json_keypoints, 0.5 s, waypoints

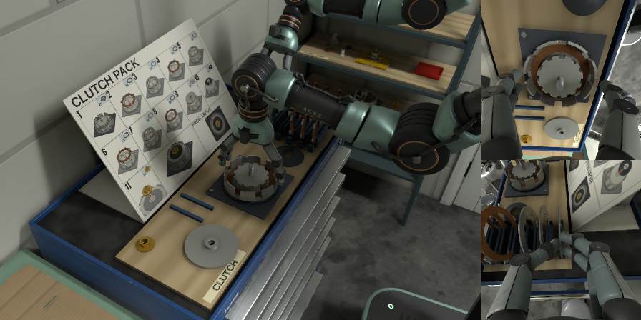R 647 -96 103, 9 70 -71, 99 -13 0, 0, tips 0 -8 144, 12 6 146, -12 6 146. L 569 192 68, 0 -1 -100, -99 11 0, 123, tips 0 71 146, 12 -68 148, -12 -69 147. Base. Camera 302 886 757, 29 -69 -67, -92 -40 1
{"right": {"points": [636.5, -180.7, 187.8, 637.5, -95.2, 103.1, 657.3, -97.7, 103.1], "thumb": [0.0, -7.6, 144.4], "index": [11.5, 5.7, 145.9], "middle": [-11.5, 5.9, 145.8]}, "left": {"points": [568.7, 194.1, 188.4, 498.1, 200.0, 68.2, 639.9, 184.8, 68.7], "thumb": [0.0, 71.0, 145.8], "index": [11.5, -68.4, 147.6], "middle": [-11.5, -69.1, 147.1]}, "base": [0.0, 0.0, 0.000]}

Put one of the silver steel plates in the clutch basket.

{"right": {"points": [636.2, -180.8, 194.3, 637.1, -95.2, 109.6, 657.0, -97.7, 109.7], "thumb": [0.0, 11.0, 134.5], "index": [11.5, -8.8, 138.3], "middle": [-11.5, -8.4, 138.6]}, "left": {"points": [568.0, 196.8, 221.9, 498.0, 199.9, 100.9, 640.7, 184.7, 103.1], "thumb": [0.0, 70.7, 146.4], "index": [11.5, -68.6, 147.5], "middle": [-11.5, -68.9, 147.2]}, "base": [-0.1, 0.2, 0.000]}
